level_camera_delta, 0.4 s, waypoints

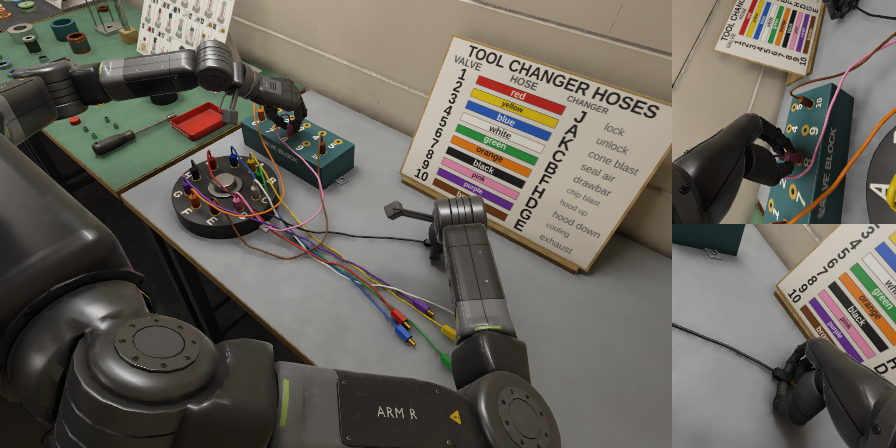R 202 650 542, 0 100 1, 27 -1 96, 3, tips 18 33 106, 18 58 107, 7 45 63, -10 42 56, -22 42 51. L -102 548 824, 11 92 37, -99 14 -6, 5, tips 13 -34 124, 25 -56 126, 7 -53 125, -10 -43 55, -22 -42 51. Base. Camera 645, 0 73 68, 100 0 0

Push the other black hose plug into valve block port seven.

R501501501500500500497t500508496i501492496m500500500r500500500l501498501 L498505500499500502495t504482494i497510496m499507497r500500500l500500500 B500500500
